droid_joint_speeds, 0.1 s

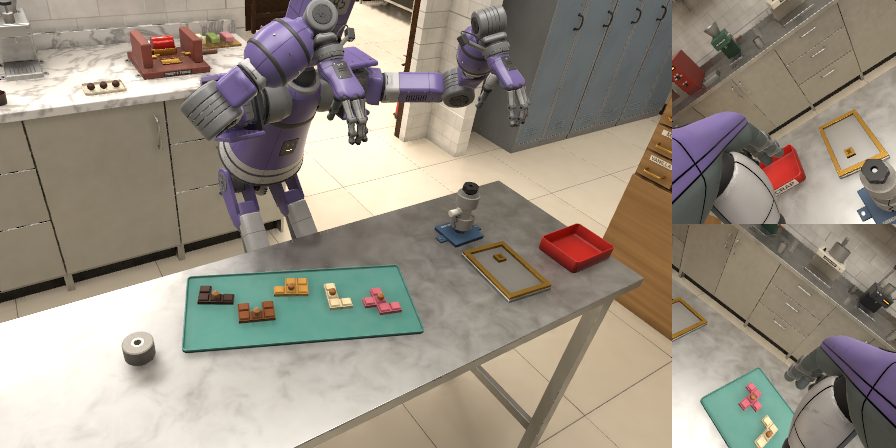R joints 142 35 -59 112 87 -115 73, 436 -93 342, 0 0 -100, 100 0 0, 96, tips 15 -12 123, 21 106 124, 4 106 125, -13 107 122. L joints 116 60 -32 101 74 -113 28, 490 339 313, 0 0 -100, -100 0 0, 96, tips 15 12 123, 21 -106 124, 4 -106 125, -13 -107 122. Torso joints 379. Base. Camera 1269 -732 833, -65 49 -58, 56 82 8

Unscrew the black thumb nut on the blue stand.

[-0.01, 0.02, 0.01, 0.00, 0.00, 0.00, -0.01, 0.00, 0.000, 0.000, 0.000, 0.000, 0.000, 0.000, 0.000, 0.000, 0.000, 0.000, 0.000, 0.000, 0.01, -0.01, -0.01, 0.00, -0.01, -0.01, 0.01, 0.00, 0.000, 0.000, 0.000, 0.000, 0.000, 0.000, 0.000, 0.000, 0.000, 0.000, 0.000, 0.000, 0.000, 0.079, 0.100, -0.13]
